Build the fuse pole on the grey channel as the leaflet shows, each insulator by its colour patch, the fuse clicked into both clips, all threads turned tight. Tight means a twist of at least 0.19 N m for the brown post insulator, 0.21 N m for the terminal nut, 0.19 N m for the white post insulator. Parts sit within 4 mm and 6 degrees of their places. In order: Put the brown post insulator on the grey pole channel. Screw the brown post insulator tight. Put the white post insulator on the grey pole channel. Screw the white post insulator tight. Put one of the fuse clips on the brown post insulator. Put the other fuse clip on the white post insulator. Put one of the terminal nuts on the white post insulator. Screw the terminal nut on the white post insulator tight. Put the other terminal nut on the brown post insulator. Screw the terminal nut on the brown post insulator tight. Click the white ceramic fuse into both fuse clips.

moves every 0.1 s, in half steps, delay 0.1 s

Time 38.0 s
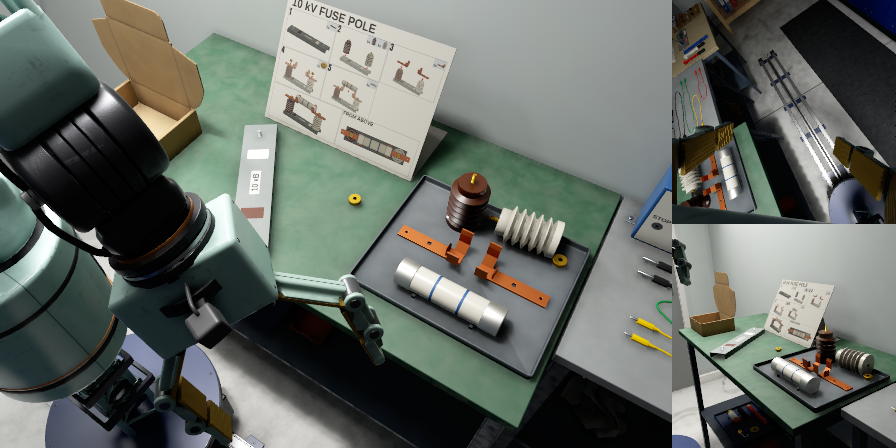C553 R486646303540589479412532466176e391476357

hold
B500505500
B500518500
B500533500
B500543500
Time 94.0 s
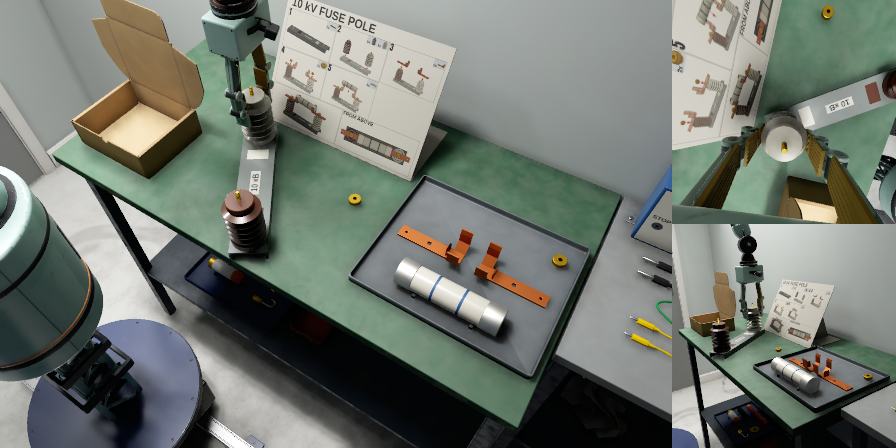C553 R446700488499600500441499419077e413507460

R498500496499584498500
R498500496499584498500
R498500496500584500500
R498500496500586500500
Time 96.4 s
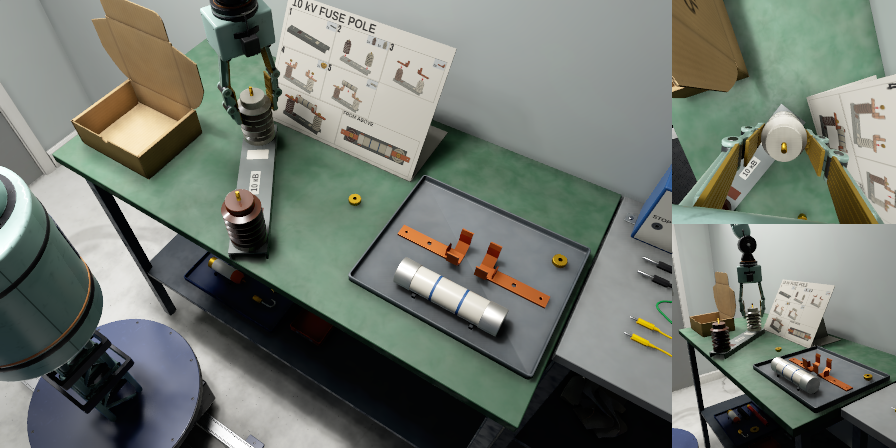C553 R447701488500600500592500538077e413507460

R497502499500586500500
R498502501500584500500
R499502498500584500500
R499502498500584500500
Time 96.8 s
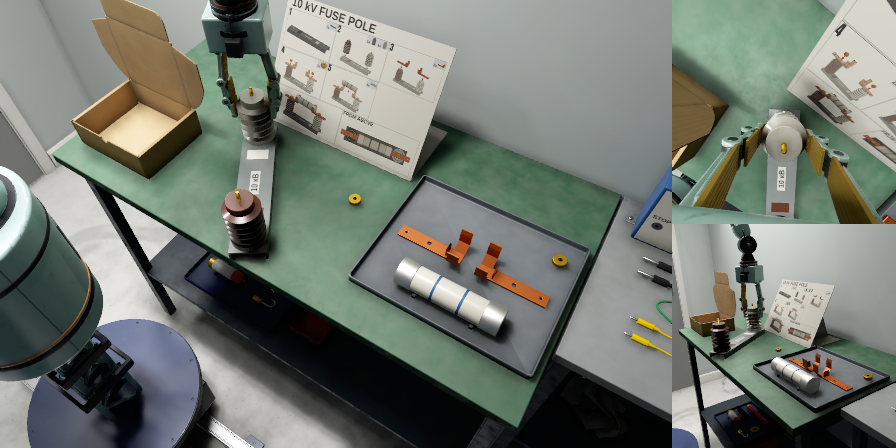C553 R447701488500600500597500477077e413507460

R500502500500574500511
R500502500500544500500
hold
hold
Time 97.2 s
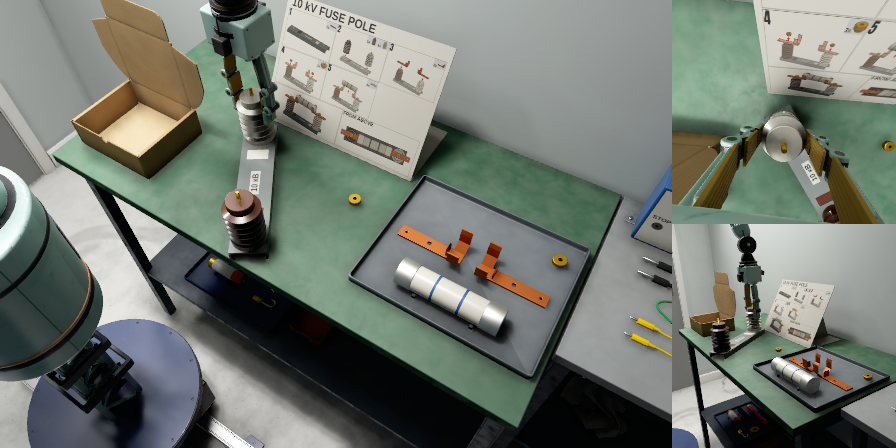C553 R447701488500600500579500439088e413507460

hold
hold
R500500500500466500500
R500500500500432500500
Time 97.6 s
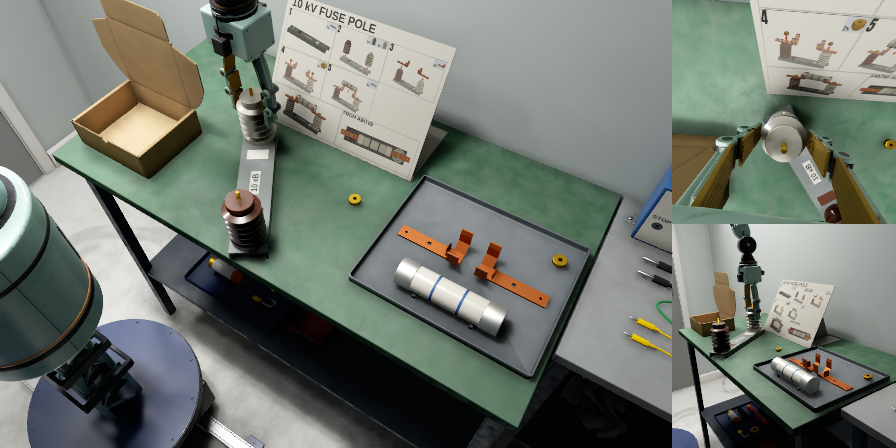C553 R447701488500600500584500446088e413507460

R500500500500418500500
R500500500500416500500
R500500500500416500500
R500500500500416500500
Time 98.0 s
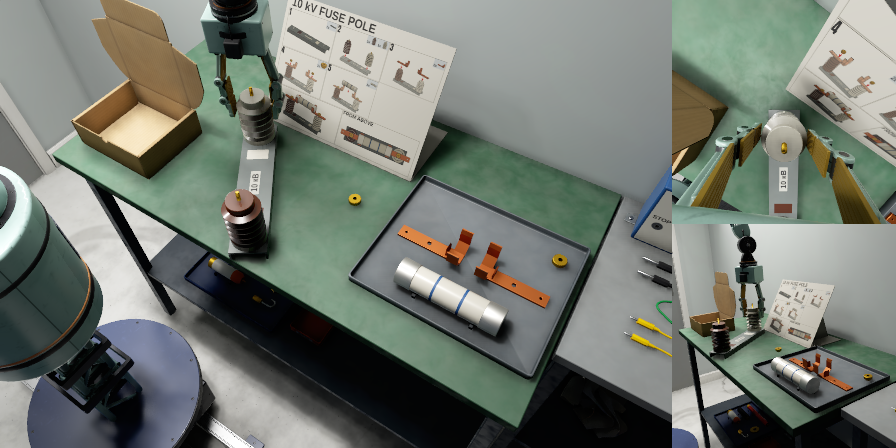C553 R447701488500600500600500504088e413507460

R500500500500418500500
R500500500500418500500
R500500500498416501500
R500500500498416501500
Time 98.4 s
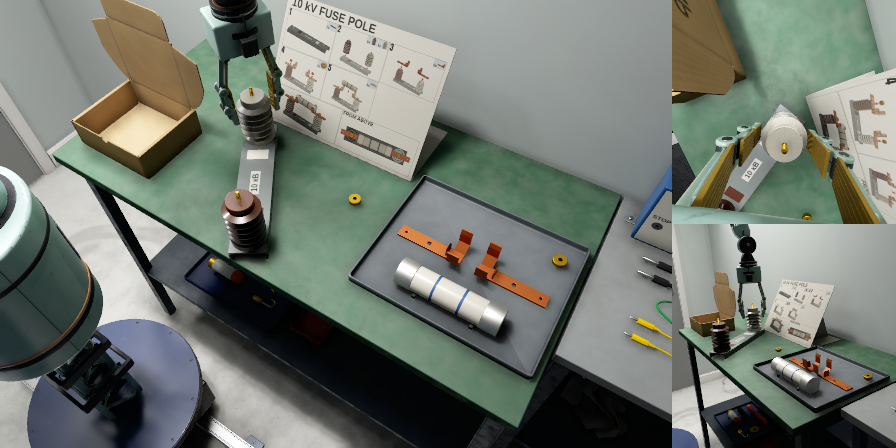C553 R446701488500600500580500561088e413507460

R500500500500418500500
R500500500500418500500
R500500500500416500500
R501500502500416500500
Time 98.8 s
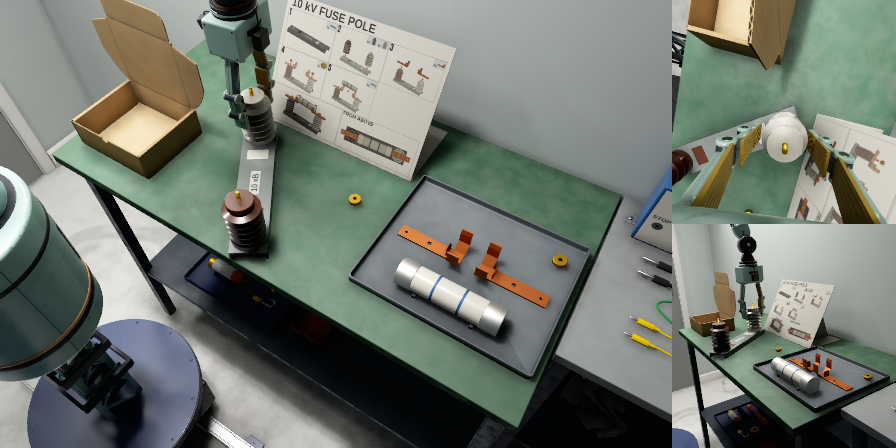C553 R446701488500600500531500595088e413507460

R500500500500416500500
R500500500500418500500
R500502500500418500500
R500500500500418500500
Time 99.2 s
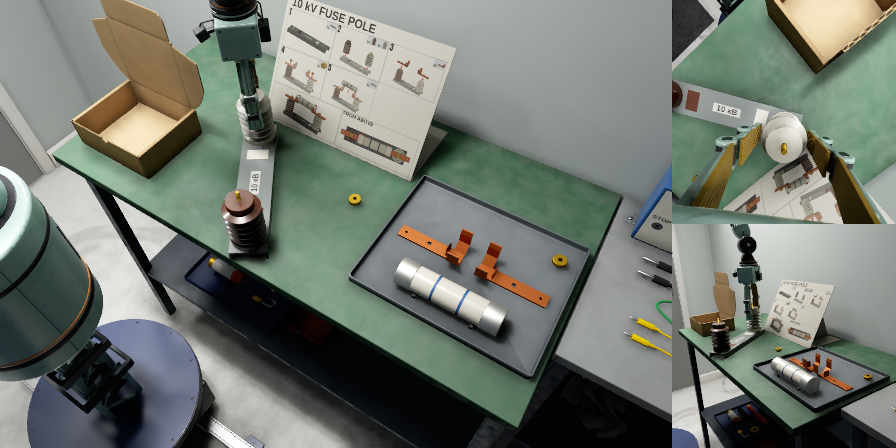C553 R447701488500600500471500596088e413507460

R500500500500418500500
R500500500500416500500
R500500500500416500500
R500500500498416501500
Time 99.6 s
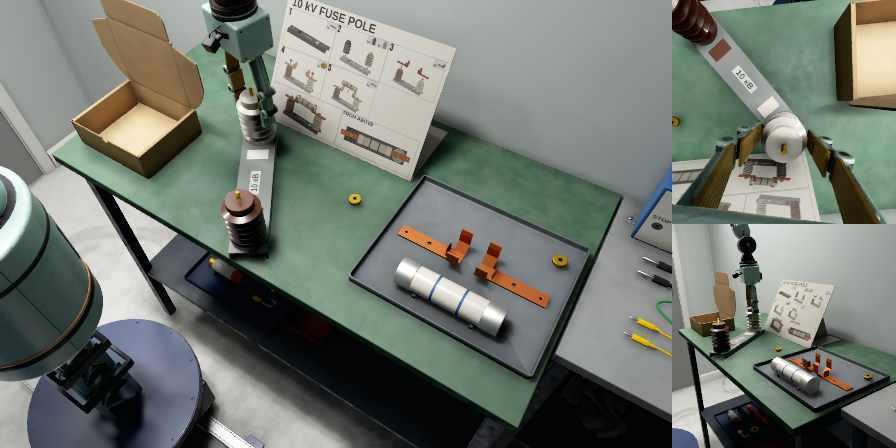C553 R447701488500600500421500562088e413507460

R500500500498418501500
R501500502500418500500
R500500500500418500500
R500500500500416500500
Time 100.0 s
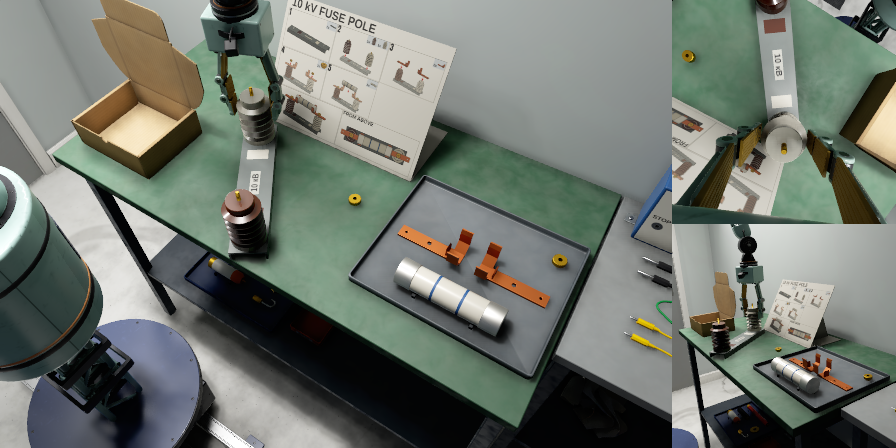C553 R447701488500600500400500506088e413507460

R500502500500416500500
R500500500500416500500
R500500500500418500500
R500500500500430500500
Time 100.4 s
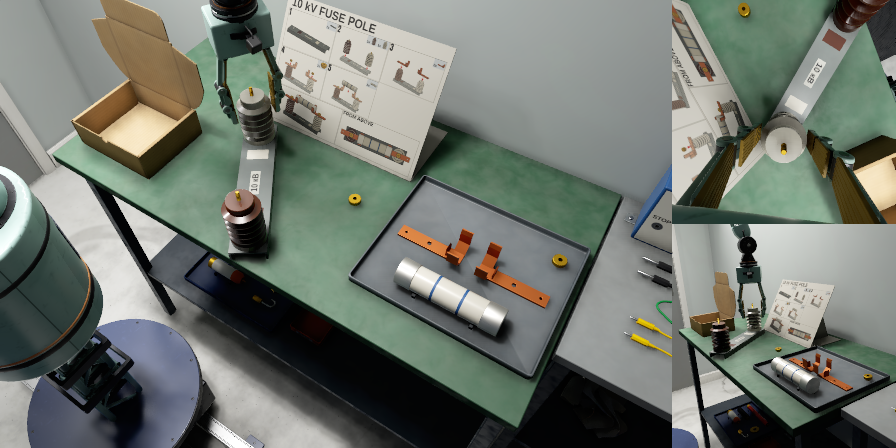C553 R446701488500600500415500448088e413507460

R500500500500460500500
R500500500
hold
R500500500500502500485
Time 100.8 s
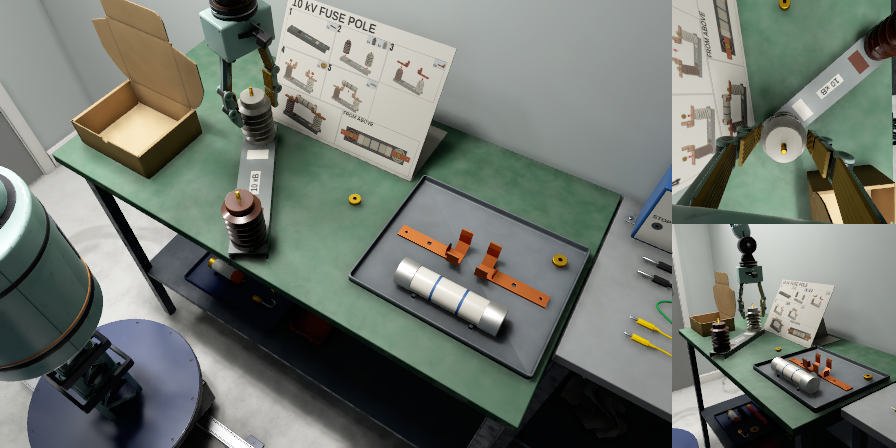C553 R447701488500600500425500433088e413507461

R500500500
hold
hold
hold
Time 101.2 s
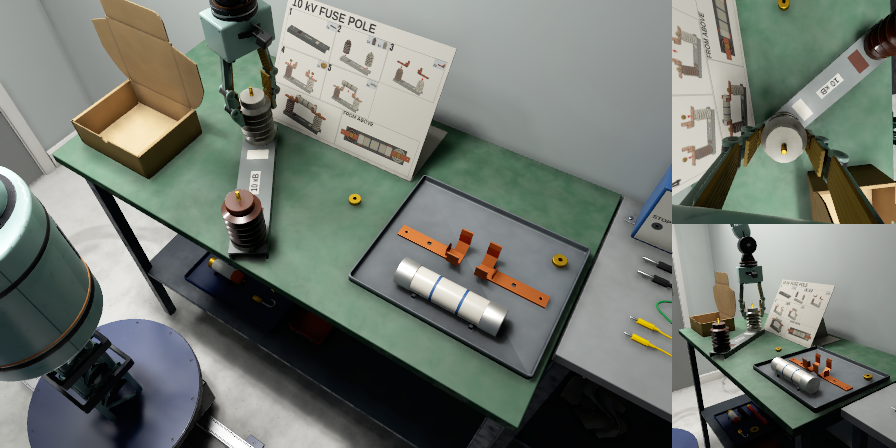C553 R447701488500600500425500434077e413507460

hold
R500500500500512500495
R500500500500544500500
R500500500500572500500
R500500500500582500500
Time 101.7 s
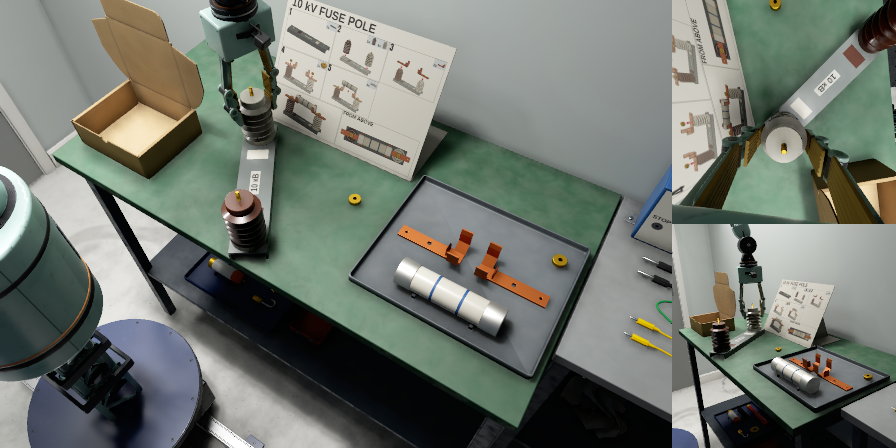C553 R447701488500600500413500451077e413507461

R500500500500582500500
R500500500500582500500
R500500500500582500500
R500500500500584500500
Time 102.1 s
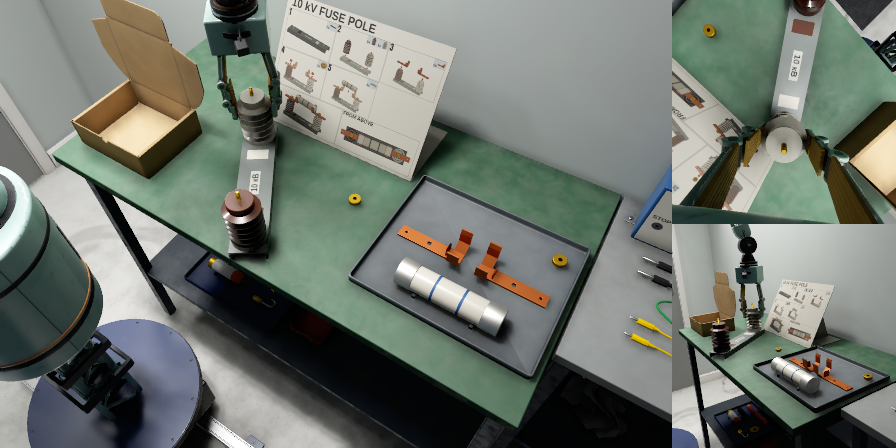C553 R447701488500600499400500509077e413507461

R500500500502584499500
R500500500502582499500
R500500500500584500500
R500500500498584501500
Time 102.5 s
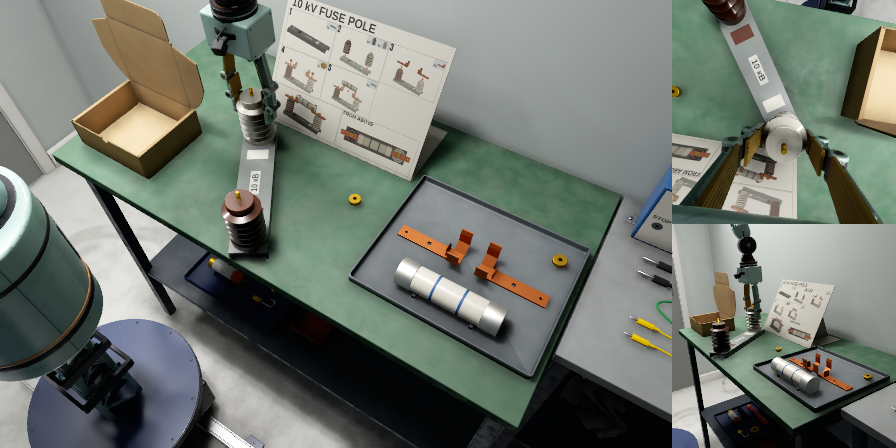C553 R447701488500600500423500564077e413507460

R500500500500582500500
R500502500502582499500
R500502500500584500500
R500502500498584501500
